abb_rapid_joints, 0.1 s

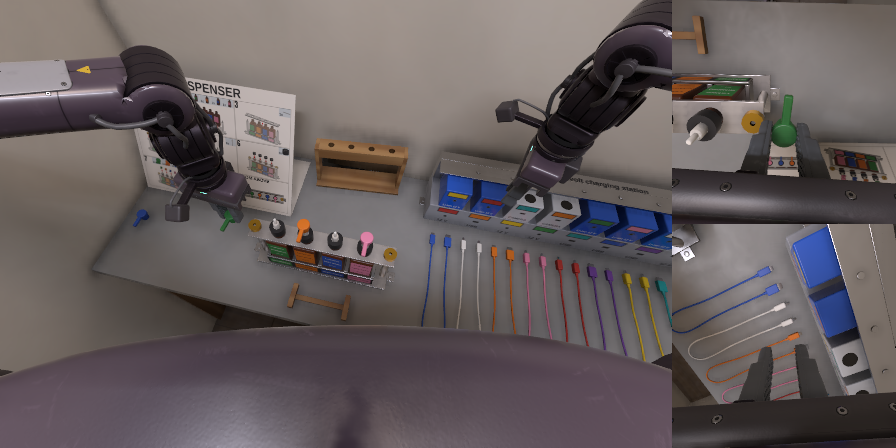R joints 126 65 -129 112 -79 11 76, 430 -334 227, 0 0 -100, 84 -55 0, 22. L joints 107 48 -117 115 -73 4 -43, 425 206 173, 0 1 -100, 31 95 1, 22. Torso joints 807. Base. Camera 121 -1 679, 48 -1 -88, -1 -100 0
T_ROB_R: MoveAbsJ [126.1,65.5,-129.3,112.2,-79.3,10.9,75.9], vmax, fine, tool0;
T_ROB_R: g_MoveTo 21.5;
T_ROB_L: MoveAbsJ [107.0,48.4,-116.6,115.3,-73.1,4.0,-43.1], vmax, fine, tool0;
T_ROB_L: g_MoveTo 22.1;
Set_torso [806.6];
Set_base [0.0,0.0,0.0];

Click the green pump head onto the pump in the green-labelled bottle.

T_ROB_R: MoveAbsJ [126.1,65.5,-129.3,112.2,-79.2,10.9,75.9], vmax, fine, tool0;
T_ROB_L: MoveAbsJ [111.1,40.9,-116.7,116.9,-72.1,8.5,-32.4], vmax, fine, tool0;
T_ROB_L: g_MoveTo 0.1;
Set_base [0.1,0.1,0.0];
